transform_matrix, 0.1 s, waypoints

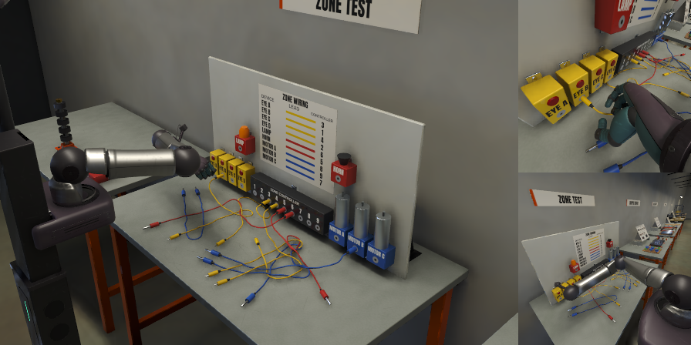R 635 142 88, 44 19 -88, 40 -92 0, 14, tips 17 27 106, 17 67 108, 6 44 74, -10 41 66, -21 39 60. Base. Camera -443 -1529 1077, 56 70 -45, 77 -64 -2
matrix: 0.806 0.397 0.440 0.635 0.349 -0.918 0.190 0.142 0.479 0.000 -0.878 0.088; gripper: 0.014; thumb: 0.017 0.027 0.106; index: 0.017 0.067 0.108; middle: 0.006 0.044 0.074; ring: -0.010 0.041 0.066; little: -0.021 0.039 0.060
base: 0.000 0.000 0.000

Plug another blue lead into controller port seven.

matrix: 0.643 0.681 0.350 0.597 0.598 -0.732 0.326 0.146 0.478 0.000 -0.878 0.085; thumb: 0.017 0.027 0.107; middle: 0.006 0.044 0.073; ring: -0.010 0.040 0.066
